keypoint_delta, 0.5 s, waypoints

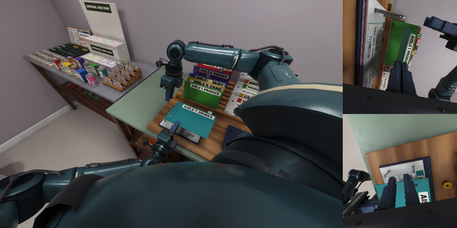R -12 371 431, -15 99 -8, 50 14 86, 16. L 24 429 312, 49 0 87, 0 -100 0, 2. Base. Head -35 49. Camera 514, 0 75 66, 100 0 0

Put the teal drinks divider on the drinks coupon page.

R528486507498500502498500502 L489501505501504501501495501
